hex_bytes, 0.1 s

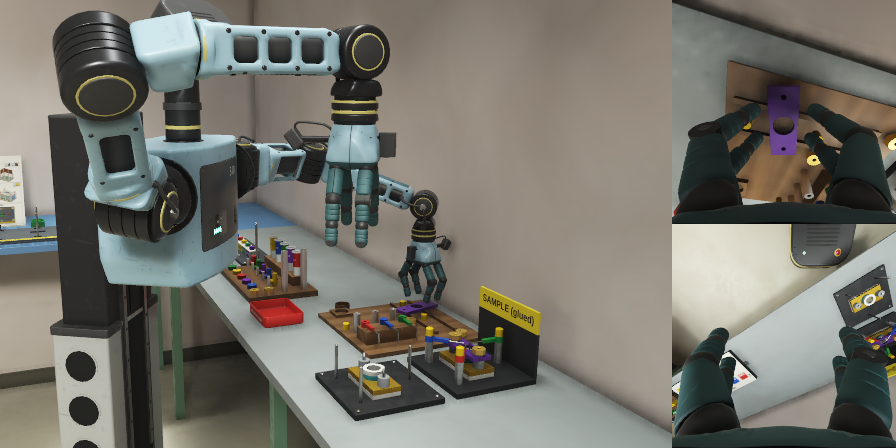R 24 185 894, 0 100 0, 16 0 99, 112, tips 19 -66 131, 19 66 131, -19 66 131, -19 -66 131. L 216 509 1649, 1 100 -1, 61 -1 -79, 48, tips 19 32 131, 19 -32 131, -19 -32 131, -19 32 131. Base. Camera 566, 0 20 98, 100 -1 0

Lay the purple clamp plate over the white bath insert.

8008008008008008000008008008008008008008008008008008008007FD7FD811800800800956800800800800800800800800800800800800800800800
